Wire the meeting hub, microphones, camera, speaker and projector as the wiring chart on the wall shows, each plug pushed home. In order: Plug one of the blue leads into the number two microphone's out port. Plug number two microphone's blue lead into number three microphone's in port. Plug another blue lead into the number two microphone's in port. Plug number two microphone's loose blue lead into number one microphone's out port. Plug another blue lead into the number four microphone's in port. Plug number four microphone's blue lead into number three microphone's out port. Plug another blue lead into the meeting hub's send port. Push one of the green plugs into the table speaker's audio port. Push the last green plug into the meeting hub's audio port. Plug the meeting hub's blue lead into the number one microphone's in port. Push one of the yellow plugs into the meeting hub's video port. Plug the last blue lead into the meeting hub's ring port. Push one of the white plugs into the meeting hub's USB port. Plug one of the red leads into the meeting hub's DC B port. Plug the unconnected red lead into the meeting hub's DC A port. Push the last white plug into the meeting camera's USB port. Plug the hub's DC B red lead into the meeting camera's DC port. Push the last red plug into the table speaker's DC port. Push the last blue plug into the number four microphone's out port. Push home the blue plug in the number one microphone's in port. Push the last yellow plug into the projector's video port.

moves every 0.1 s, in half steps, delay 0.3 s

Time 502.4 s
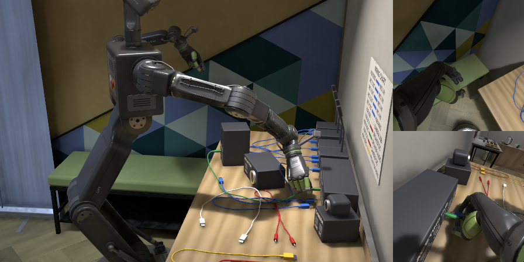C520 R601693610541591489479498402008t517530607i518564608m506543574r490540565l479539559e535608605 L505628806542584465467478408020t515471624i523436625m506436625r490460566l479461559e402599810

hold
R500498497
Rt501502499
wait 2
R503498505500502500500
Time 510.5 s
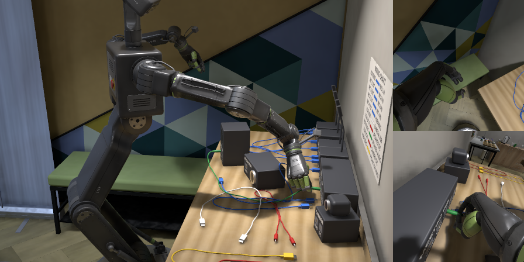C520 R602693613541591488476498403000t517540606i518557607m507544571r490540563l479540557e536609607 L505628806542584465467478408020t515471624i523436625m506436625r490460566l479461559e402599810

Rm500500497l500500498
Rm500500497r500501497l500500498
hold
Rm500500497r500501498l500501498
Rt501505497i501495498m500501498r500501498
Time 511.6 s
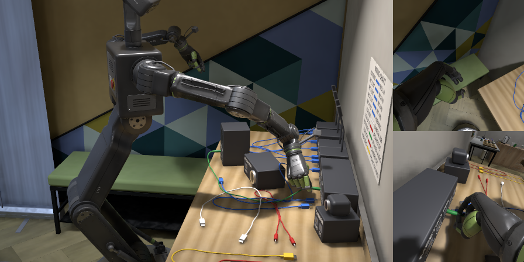C520 R601693613541591488476498403000t518540606i519557607m507545563r490542556l478541551e536609607 L505628806542584465467478408020t515471624i523436625m506436625r490460566l479461559e402599810

R511494496501504498500t502508496i501492496
R508496497t503510495i501491495
Rt504511494i502490494
R507496498500500500500t504512493i502489494
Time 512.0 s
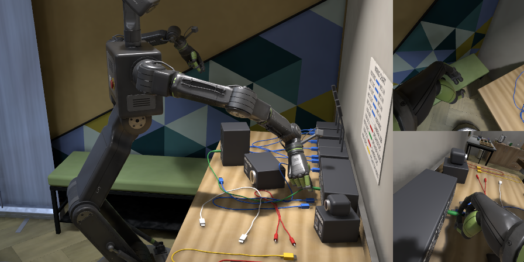C520 R602693613540591486471498404000t516540606i519558607m507545563r490543556l478541551e537610610 L504628806542584465467478408020t515471624i523436625m506436625r490460566l479461559e402599810

hold
hold
R508494497500502500500t505516490i504484491
R511494496501506498500t505517489i504483490
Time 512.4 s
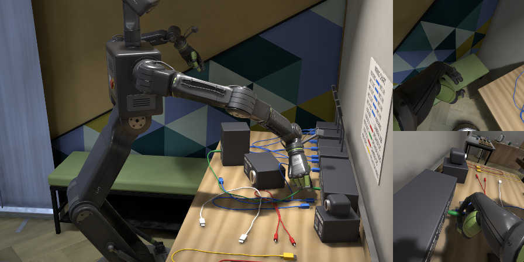C520 R602693613540591486470498404000t515541606i518558607m507545563r490543556l478541551e537610610 L505628806542584465467478408020t515471624i523436625m506436625r490460566l479461559e402599810

R514494496501508498500t505517488i504483489
R515494495500508497500
hold
R514492496500502500500
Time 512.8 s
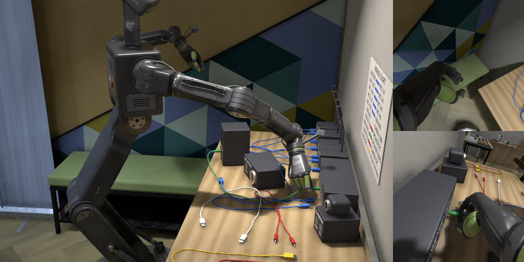C520 R603693613539591485468499405000t515542606i518557607m507545563r490543556l478541551e537611611 L504628806542584465467478408020t515471624i523436625m506436625r490460566l479461559e402599810

R514492496500500500500
hold
hold
R517492496501502498500t507520485i505480486
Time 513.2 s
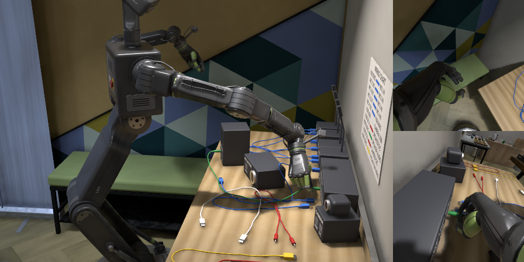C520 R603693613538591484464498407000t514542605i518557607m507545563r490543556l478541551e537612613 L504628806542584465467478408020t515471624i523436625m506436625r490460566l479461559e402599810

R518492494501506498500t507521485i505479486
R520492496500506497500
R521490494498506499500
R521490494
hold
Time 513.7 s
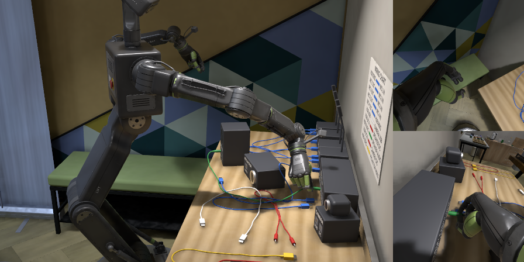C520 R603693613538591483462498407000t514542605i518557607m507545563r490543556l478541551e537612614 L504628806542584465467478408020t515471624i523436625m506436625r490460566l479461559e402599810

hold
R522490496501500498500t509522483i506477484
R524490494501502498500t509522482
R526490494501504498500i506476483
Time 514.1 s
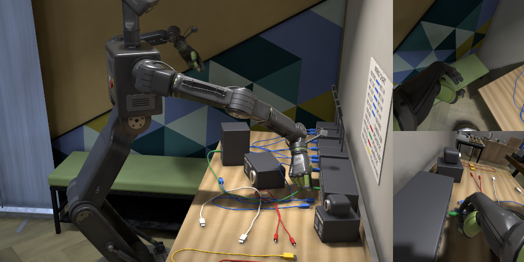C520 R603693613537591481459498409000t513543605i518558607m507545563r490543556l478541551e538613616 L504628806542584465467478408020t515471624i523436625m506436625r490460566l479461559e402599810

R526488494t509522482
R526488494500500497500
hold
hold
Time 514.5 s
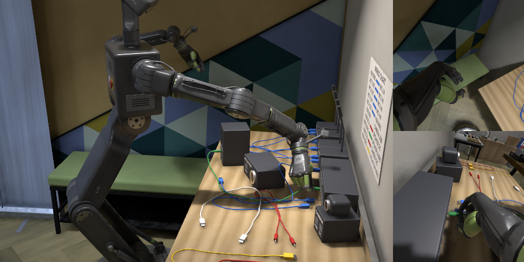C520 R603693613536591481456498410000t512543605i518558607m507545563r490543556l478541551e538614617 L504628806542584465467478408020t515471624i523436625m506436625r490460566l479461559e402599810

R526490494
hold
R529492494
hold
hold
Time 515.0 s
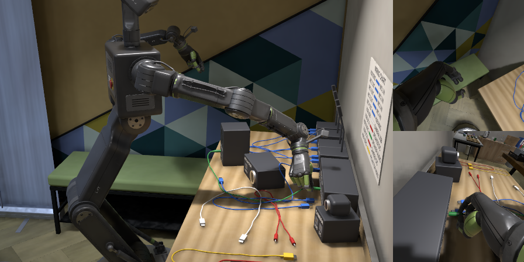C520 R603693613537591480456498410000t512544605i518558607m507545563r490543556l478541551e538614618 L504628806542584465467478408020t515471624i523436625m506436625r490460566l479461559e402599810

hold
hold
R529492494
R529494494
hold
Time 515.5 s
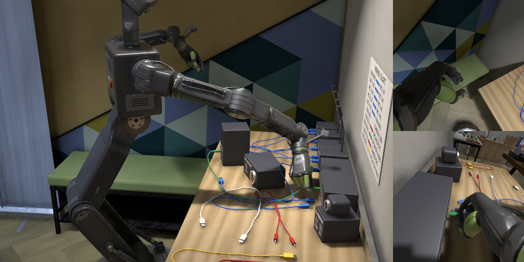C520 R603693613537591480456498410000t512544605i518558607m507545563r490543556l478541551e538615619 L504628806542584465467478408020t515471624i523436625m506436625r490460566l479461559e402599810

R532494493
hold
hold
hold
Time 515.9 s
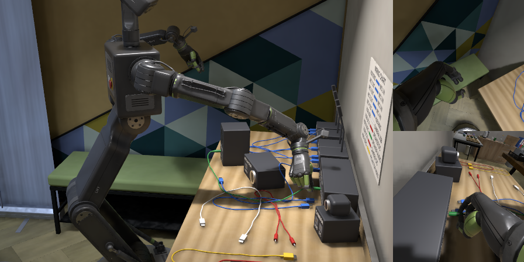C520 R603693613537591480456498410000t512544604i518558607m507545563r490543556l478541551e538615619 L504628806542584465467478408020t515471624i523436625m506436625r490460566l479461559e402599811

R532494493
R531494495
R532494496
hold
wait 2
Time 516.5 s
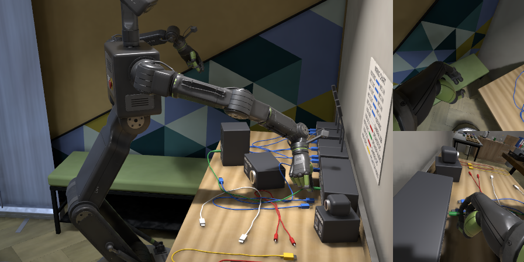C520 R603693613537591480455498410000t512544604i518558606m507545563r490543556l478541551e538615620 L504628806542584465467478408020t515471624i523436625m506436625r490460566l479461559e402599811

R531494495
hold
hold
R532494496
R531494498
R533496499
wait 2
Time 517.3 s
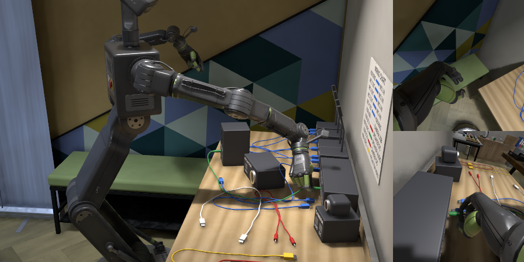C520 R604693613537591480455498411000t512544604i518559606m507545563r490543556l478541551e538616620 L504628806542584465467478408020t515471624i523436625m506436625r490460566l479461559e402599811

R525492498
hold
hold
R518494497500486500500t509518486i505477486
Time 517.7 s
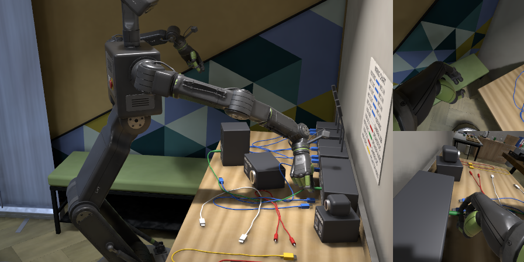C520 R604694614537591480455498411000t513544604i518559606m507545563r490543556l478541551e538616621 L504628806542584465467478408020t515471624i523436625m506436625r490460566l479461559e402599810

R511496496500474500500t507507495i503487494m500499505r500500503l500500502
R505498494500470500500t505492501i500500501m500498508r500497505l500499503
R501498496502474501500t504488503i499505502m499500507r500497509l501498507
R497498497502480501500t503488503i499506502m499500503
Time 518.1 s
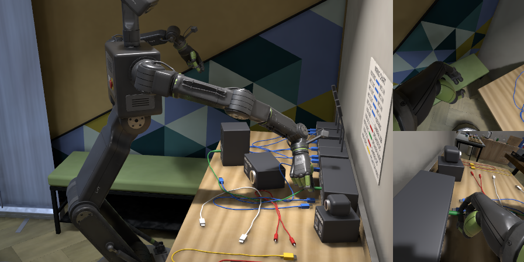C520 R604694614538590481460498408000t513544604i519558606m507545563r490543556l478541551e538615619 L504628806542584465467478408020t515471624i523436625m506436625r490460566l479461559e402599810

R489496498502488501500t502490502i499505501m500500502r500500504
R484494497502492501500t501497500m500500502l500500502
R484494494500494500500t500501499i500500499m500500502
R490496496m500500502
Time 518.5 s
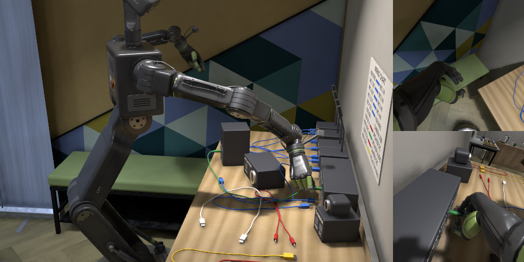C520 R604694614541590488476498403007t518531607i518563608m506544571r490540565l479539558e537611611 L505628806542584465468478408020t515471624i523436625m506436625r490460566l479461559e402599810

Ri500499500m500500502
hold
hold
hold
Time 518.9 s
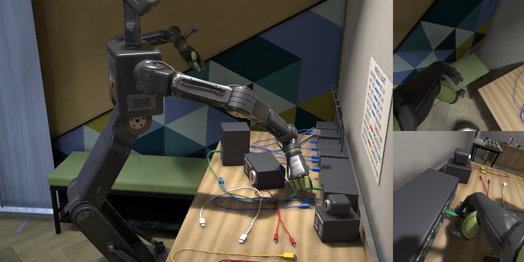C520 R602693613541590490479498402008t518530606i518564607m506543573r490540566l479539559e536609606 L504628806542584465467478408020t515471624i523436625m506436625r490460566l479461559e402599810

hold
R497498497
Lt500505501i500494501m500504498
Lt500517503i498480503m499515486
Lt500531502i497468501m499522466
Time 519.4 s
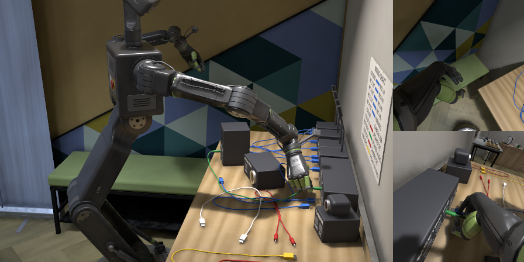C520 R602693613541591490479498402008t518531606i518564608m506544574r490540566l479539560e536609607 L505628806542584465467478408020t515471624i523436625m506436625r490460566l479461559e402599810

Lt500535498i493467497m500517460
Lt501526496i494479495m501505470
Lt500513497i495490497m501500484
Lm500500494
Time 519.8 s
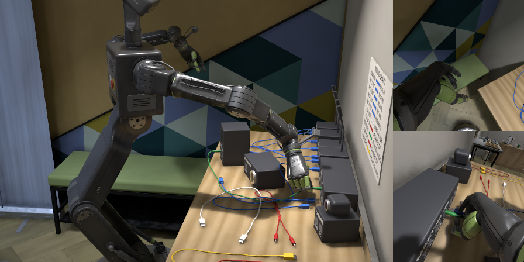C520 R602693613541591490479498402008t518531606i518564608m506544574r490540566l479539560e536609606 L505628806542584465467478408045t515493627i521410628m505455600r490460566l479461559e402599810

Lm500500495
Lm500499497
R498496499
R493480499500498500500
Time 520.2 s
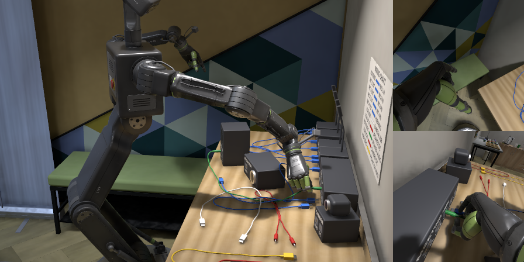C520 R602693613541591490479498402008t518531606i518564608m506544574r490540566l479539560e536609606 L505628806542584465467478408071t515512623i515395624m506458577r490460566l479461559e402599810

R486462501500496500500
R475438502503488500500
R463418503507478498500e475436428
R453408502510462498500e458430408 Le502496501
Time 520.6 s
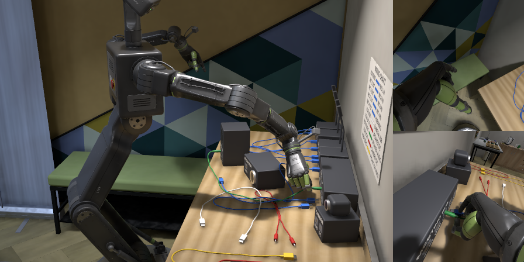C520 R601691613541591490480498402008t518531606i518564608m506544574r490540566l479539560e536608606 L505628806542584465467478408071t515512623i515394624m506456575r490460566l479461559e402599810

R446408504511450496500 L497498497
R442408506513446498500
R441406507513444498500
R445408508514444499500
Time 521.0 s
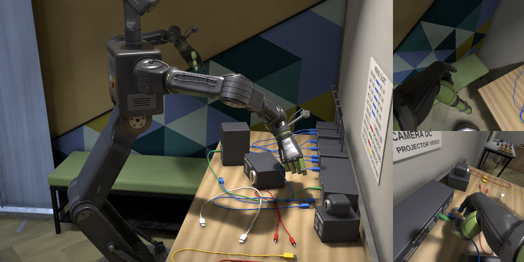C520 R593673615543590503501503400008t518531606i518564608m506544574r490540566l479539560e530596591 L505628806542584465467478408071t515512623i515394624m506456575r490460566l479461559e401599810

R445408508513444501500
R447406507511442502500
R448408508511444502500
R452416506513448503500
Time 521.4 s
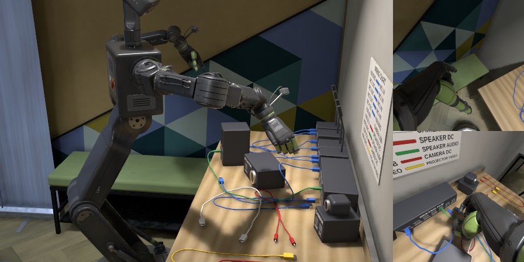C520 R581653617538588529541512410008t518531606i518564608m506544574r490540566l479539560e511590569 L505628806542584465467478408071t515512623i515394624m506456575r490460566l479461559e402599810

R458424506510454504500
R470444504507466504500
R482464503503478503500
R492482501502488501500
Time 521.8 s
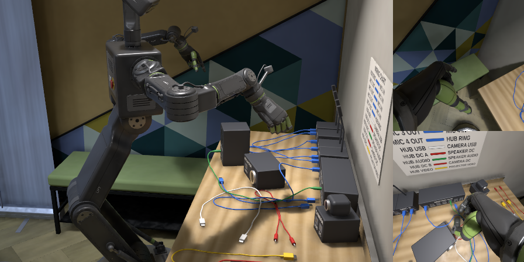C520 R570634619521585549572520434008t518531606i518564608m506544574r490540566l479539560e490595557 L505628806542584465467478408071t515512623i515394624m506456575r490460566l479461559e402599810

hold
hold
hold
hold
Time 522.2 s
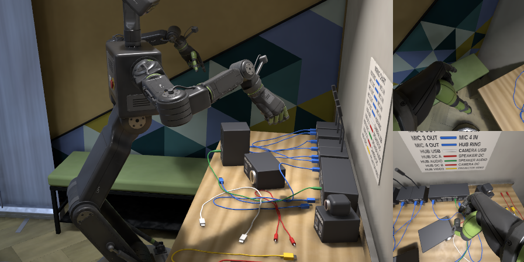C520 R566628620513584553581522445008t518531606i518564608m506544574r490540566l479539560e485598555 L505628806542584465467478408071t515512623i515394624m506456575r490460566l479461559e402599810

hold
hold
R499500502
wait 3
B501499497
R500498500 B504498490
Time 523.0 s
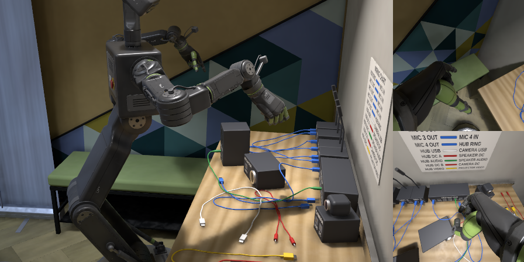C520 R566628620513584553581523445008t518531606i518564608m506544574r490540566l479539560e485598555 L505628806542584465467478408071t515512623i515394624m506456575r490460566l479461559e402599810

B508495478
B513492466
B517489455
B520487446
B522485438
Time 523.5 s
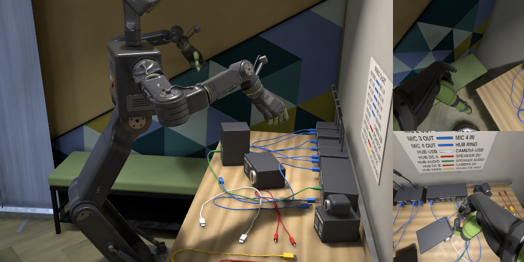C520 R565628616515584553579522443008t518531606i518564608m506544574r490540566l479539560e483598553 L509628804541584463465478409071t515512623i515394624m506456575r490460566l479461559e408599811

B525483431
B526482426
B528481422
B528481422
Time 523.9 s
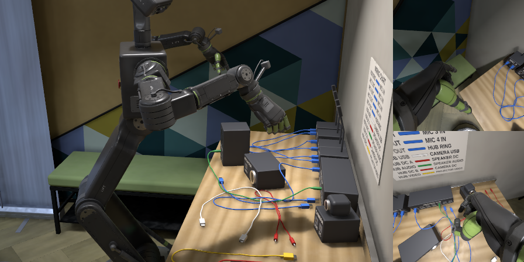C520 R564628594522584550569522431008t518531606i518564608m506544574r490540566l479539560e472598545 L538628788535584458451478416071t515512623i515394624m506456575r490460566l479461559e438599811

B528480421
B527481423
B526482427
B524483433
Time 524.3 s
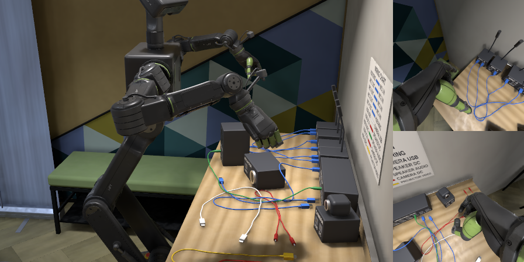C520 R554628562533584544552523417008t518531606i518564608m506544574r490540566l479539560e454598535 L573628757524584451433478429071t515512623i515394624m506456575r490460566l479461559e481599802

B522485440
B519488449
B515491458
B511493469
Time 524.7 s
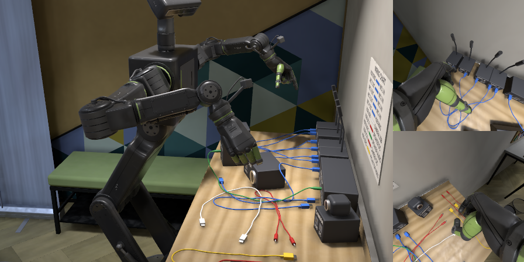C520 R539628534542584535532523408008t518531606i518564608m506544574r490540566l479539560e435598530 L599628720513584447419478445071t515512623i515394624m506456575r490460566l479461559e519599785

B507496481
hold
hold
hold
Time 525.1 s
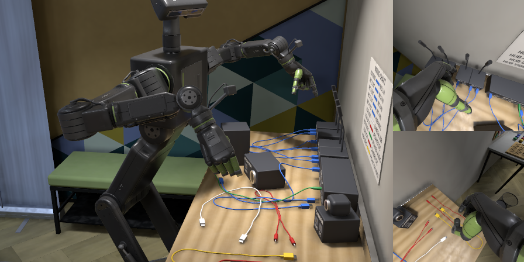C520 R527628520546584530520523405008t518531606i518564608m506544574r490540566l479539560e423598529 L611628696506584446413478456071t515512623i515394624m506456575r490460566l479461559e540599771

L499504486500490497500t500489501i500516500 B500500499
L498512466500476497500i500517499
L490522444503460497500t500487500i500515495
L481528433504448495500t500490496i501514483
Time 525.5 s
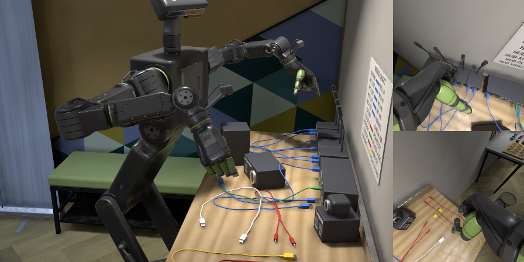C520 R525628519546584529519522404008t518531606i518564608m506544574r490540566l479539560e422598529 L612628694505584446412478457071t515512623i515394624m506456575r490460566l479461559e542599769

L468532427505442497500t500489490i501512485
L457534431504438498500t501488483i501510489
L448536434506438500500t501490486i501509498e612436356
L443538437507438501500t501489492i501505500
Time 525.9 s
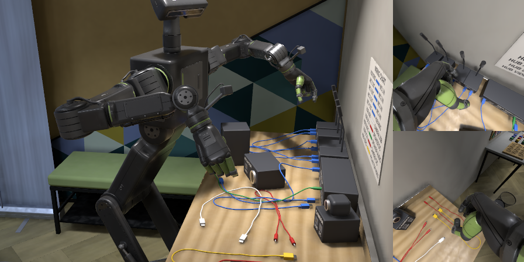C520 R525628519546584529519523404008t518531606i518564608m506544574r490540566l479539560e422598529 L610632684521584451426481436045t515497624i515417618m506456575r490460566l479461559e554590762

L437538438507440504500t501490497i501505500e577468331
L433538440505440507500t500492498i501509497m500500498r500500499l500500499e552470330
L428540443505438510500t500500499i500502500m500500499l501500500e528464336
L425540446505438510500t500501500e512480352
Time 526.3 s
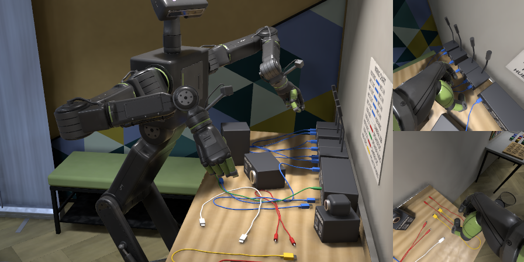C520 R525628518546584529519523404008t518531606i518564608m506544574r490540566l479539560e422598529 L601641670540586469462485409025t516482607i517429608m506456575r490460566l479461559e577578733

L423540449504440511500t500499500i499498501m500500501l500500501e505514375
L423540449501440511500t501489497i502510495m500500499r500500499l500500499e504536403
L423542452499440513500t500498500i500499500m500500501r500500501l500500501
L424544453499440513500r500500501l500500501
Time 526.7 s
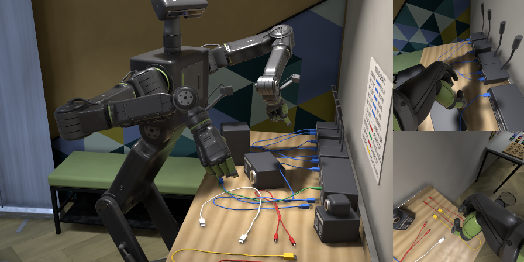C520 R525628518546584529519523404008t518531606i518564608m506544574r490540566l479539560e422598529 L586650658545589493506489401018t517477606i517433607m506456573r490460566l479461559e584572698

L424544453497442513500l500500501
L423542454495440512500
L422542456495440512500
L423544460494440510500e501562487
